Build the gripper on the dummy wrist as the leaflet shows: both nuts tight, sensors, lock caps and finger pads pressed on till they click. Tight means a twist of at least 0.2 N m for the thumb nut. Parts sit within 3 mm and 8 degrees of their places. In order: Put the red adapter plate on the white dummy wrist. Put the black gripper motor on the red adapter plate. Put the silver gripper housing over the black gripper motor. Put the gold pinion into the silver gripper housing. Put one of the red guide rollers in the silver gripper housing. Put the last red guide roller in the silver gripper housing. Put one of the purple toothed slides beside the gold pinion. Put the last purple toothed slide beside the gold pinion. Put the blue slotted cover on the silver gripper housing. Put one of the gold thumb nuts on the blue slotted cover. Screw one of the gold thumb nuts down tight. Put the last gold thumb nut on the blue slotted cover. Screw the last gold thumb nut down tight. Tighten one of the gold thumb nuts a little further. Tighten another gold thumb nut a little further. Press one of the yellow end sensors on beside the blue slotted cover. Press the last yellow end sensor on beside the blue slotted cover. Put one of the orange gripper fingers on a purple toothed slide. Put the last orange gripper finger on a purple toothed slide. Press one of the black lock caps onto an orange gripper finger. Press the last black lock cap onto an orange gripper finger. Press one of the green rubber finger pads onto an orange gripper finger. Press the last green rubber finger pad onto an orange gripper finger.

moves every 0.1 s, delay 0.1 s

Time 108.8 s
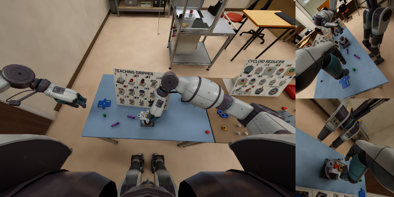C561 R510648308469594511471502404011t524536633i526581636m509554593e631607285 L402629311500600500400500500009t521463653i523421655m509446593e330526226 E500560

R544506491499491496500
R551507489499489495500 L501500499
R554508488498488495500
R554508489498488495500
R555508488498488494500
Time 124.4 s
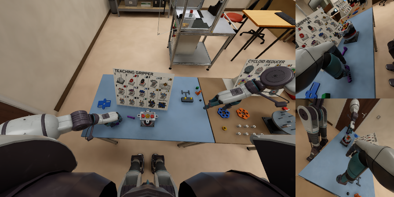C560 R602629310500600500400500500073t524496654i521626654m509554593e675533223 L445676299507600503416507447012t521464653i523419655m509446593e334568234 E500560

Rt498494498
hold
Rt499506501i500497501 L500502500t500497500i500503500
Rt500510502i500493502 L500503499501500499500t500495500i500505500
Rt500513501i500491501 L500504499
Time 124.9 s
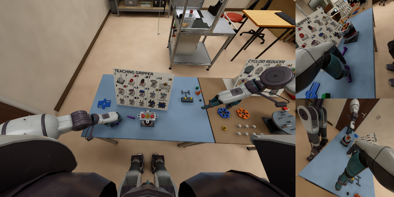C560 R602629310500600500400500500077t521492653i521626654m509554593e675533223 L445676299507600503416508447009t521463653i523421655m509446593e334568234 E500560

Rt500510501i500490501 Lt500495500i500505500
Rt500506500i500490500 Lt500496500i501505500
Ri500490500 L500503501500500499500t500496500i501505500
Rt500487498i500490500 Lt500496500i500500499
Ri500490500 Lt500495500i500499500
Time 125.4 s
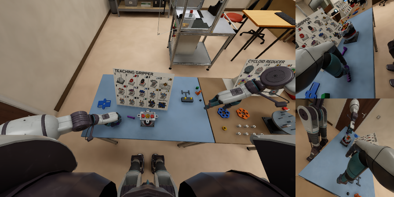C560 R602629310500600500400500500061t521499654i521609655m509554593e675533223 L445677299507600504416508447001t522457653i524426655m509446593e334568234 E500560

Ri500489500 Lt500499500i500502500
Ri500489500 Lt500496498i501509498m500500498
Ri500490500 Lm500500497
Ri501490500 L500501500t501495498i502509497m500500496
Ri500494500 L499493499i501508498m500500496
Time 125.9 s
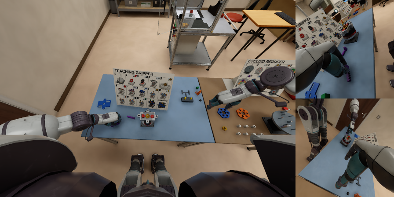C560 R602629310500600500400500500063t521490653i522592655m509554593e675533223 L445677299508600504416508447000t521456653i524427655m509446590e334568234 E500560

Rt500501501i500498500 L499480499
Rt500508501i500496499m500500499 L502465500500502500500
Rt500503501i500497500m500500501 L507454501500504500500t500493498i501507498m500500498
Rt500504500 L516452503500506500500t500492498i501508498m500500498
Rt500504499i500499500m500500501 L528456505500508500500t501491498i502509498m500500498
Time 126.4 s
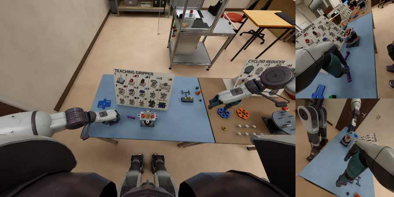C560 R602629310500600500400500500056t521494654i522587655m509554593e675533223 L447661299508600504414509450000t521456653i524429655m509445587e332559235 E500560

Rt500509499 L539465507499510500500t502490498i502510497m500500498
Rt500509499 L546474509499510500500t502489497i502511496m500500498
Rt500509500 L550480510499509500500t502487497i502512496m500500497e520550533
Rt500510500 L552481510500509500500
Rt500511500 L553481510500509500500t502485495i502513495m500499498
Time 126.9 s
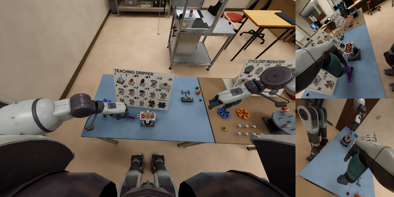C560 R602629311500600500400500500042t521508653i522587655m509554593e675534223 L471646305508600502406508466000t521455653i525429655m509445583e340579250 E500560

Rt500511500 L553484509499509500500i501515495m500499498
Rt500511500 L552483510499509500500t502485495i501516494
Rt500511500 L552482510500510500500t502484495i502517494m500500498
Rt500502500i500499500 L551489510500509500500
Rt500505499i501493499m500500498 L549500510500509500500
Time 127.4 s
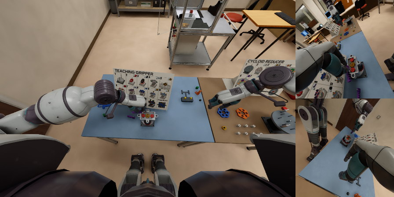C561 R602630311500600500400500500026t522524653i522587655m509554593e675534224 L498638310508600500402507482000t521455653i524429655m509445580e361601274 E500560

Rt500501500i500501500m500500499 L540514507500508499500
Rt500505500i500502500 L524526504500507499500
Rt500504501m500500501 L509530502500505500500
Rt500503500i500497500 L501527500
Rt500508498i501490498m500500497 L499518500
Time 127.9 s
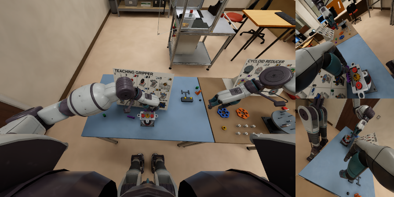C560 R602630311500600500400500500021t522528654i523586654m509554593e675534224 L509649312507600498401507493000t521455653i524429655m509445580e373610281 E500560

Rt500501500i500501501m499500500 L500510499
Rm500500501 Lt504484494i503516494m500499499
Ri499506501 L500500500
hold
hold
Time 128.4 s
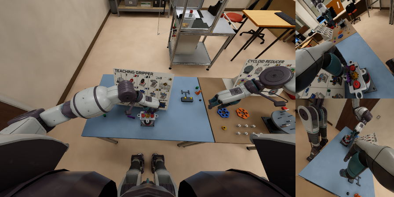C560 R602630311500600500400500500021t522529653i523586655m509554593e675534224 L509652312508600499401508492000t522455653i525429655m509444579e372610280 E500560

hold
hold
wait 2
L500501501501499501500
L499502501
L500503500
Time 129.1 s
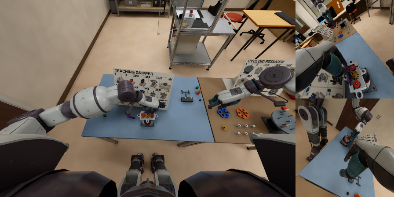C560 R602630311500600500400500500021t522529654i522586655m509554593e675534224 L509652312507600499401507492000t522455653i525429655m509444579e373611279 E500560

L500503500
L500503500
hold
L500502500
L500503500
